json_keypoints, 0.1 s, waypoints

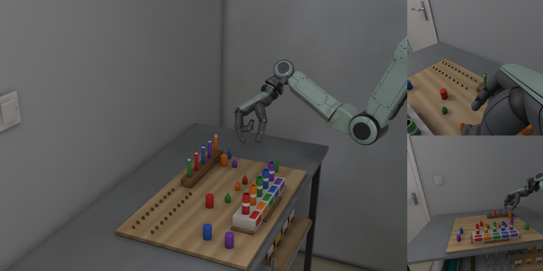R 560 150 184, -35 44 -83, 83 55 -5, 15, tips 19 32 149, 21 81 150, 8 52 90, -13 49 80. Base. Camera -293 1582 899, 54 -74 -39, -81 -59 0
{"arm": {"points": [602.0, 96.9, 283.3, 545.6, 140.2, 185.0, 575.0, 159.7, 183.1], "thumb": [19.4, 32.1, 148.7], "index": [20.5, 80.8, 149.8], "middle": [7.9, 52.4, 89.6], "ring": [-13.1, 48.8, 79.5]}, "base": [0.0, 0.0, 0.000]}

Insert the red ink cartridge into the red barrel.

{"arm": {"points": [616.2, 111.1, 289.5, 566.6, 150.3, 186.1, 596.5, 168.0, 184.3], "thumb": [19.3, 31.5, 148.6], "index": [20.4, 80.5, 149.7], "middle": [7.9, 51.9, 89.3], "ring": [-13.1, 49.0, 79.1]}, "base": [-0.2, 0.0, 0.000]}
